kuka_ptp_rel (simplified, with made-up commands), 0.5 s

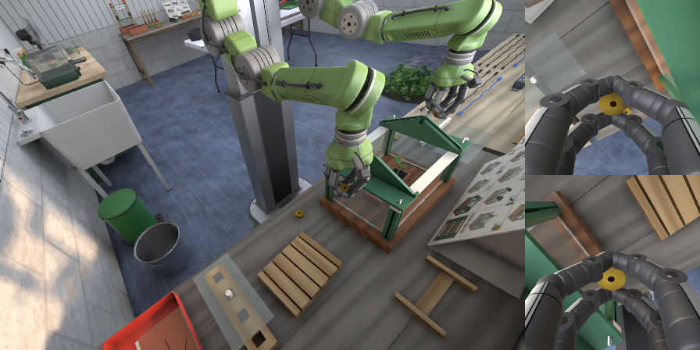R joints 3 -11 65 47 134 128 -106, 511 -220 206, -1 0 -100, -53 -85 1, 0, tips 20 -3 145, 18 3 145, -18 2 145, -18 -4 145. L joints 3 -12 69 42 43 -124 95, 514 225 205, 0 1 -100, -56 -83 -1, 0, tips 19 4 146, 18 -2 145, -18 -4 145, -18 3 145. Torso joints 839. Base. Camera 751 -569 661, -64 36 -68, 61 77 -17

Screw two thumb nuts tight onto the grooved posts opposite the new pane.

R: PTP_REL {A1 -5.93, A2 22.92, A3 -9.56, A4 -17.67, A5 4.69, A6 -7.24, A7 -31.54}
R: GRIP(0.2)
L: PTP_REL {A1 -7.23, A2 24.46, A3 -9.43, A4 -20.13, A5 -4.45, A6 7.75, A7 38.76}
